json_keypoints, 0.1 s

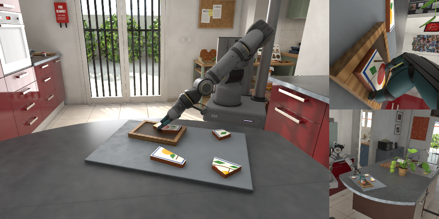R 465 -200 41, -13 -63 -76, 98 -20 0, 37, tips 12 6 105, 13 72 106, 5 38 53. Base. Camera 1204 88 401, -88 -34 -35, -36 93 1
{"arm": {"points": [480.7, -124.1, 132.2, 437.2, -194.4, 40.7, 492.9, -206.0, 40.9], "thumb": [12.3, 5.6, 104.8], "index": [12.9, 71.9, 105.5], "middle": [5.5, 38.3, 52.5]}, "base": [0.0, 0.0, 0.000]}

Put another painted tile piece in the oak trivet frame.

{"arm": {"points": [481.2, -124.7, 139.7, 437.2, -194.1, 47.3, 495.3, -206.2, 47.8], "thumb": [12.3, 4.4, 104.8], "index": [13.0, 73.5, 105.6], "middle": [5.5, 38.4, 52.4]}, "base": [-0.1, 0.0, 0.000]}
